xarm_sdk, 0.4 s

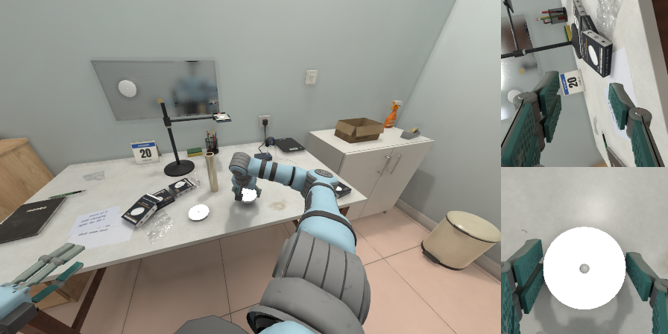R 340 -558 56, 14 -43 -89, -97 -23 -4, 81. L 567 -63 113, 38 -89 -24, 5 28 -96, 49. Camera 63 -79 535, 41 -74 -53, -88 -48 0
right.set_servo_cartesian([340.0, -557.7, 55.5, -177.7, -26.8, -77.6])
right.set_gripper_position(573)
left.set_servo_cartesian([567.2, -62.6, 113.3, -104.3, 8.5, -158.9])
left.set_gripper_position(350)

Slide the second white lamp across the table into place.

right.set_servo_cartesian([328.4, -565.9, 23.5, -179.7, -24.1, -77.3])
right.set_gripper_position(505)
left.set_servo_cartesian([567.2, -62.8, 113.3, -104.3, 8.6, -158.8])
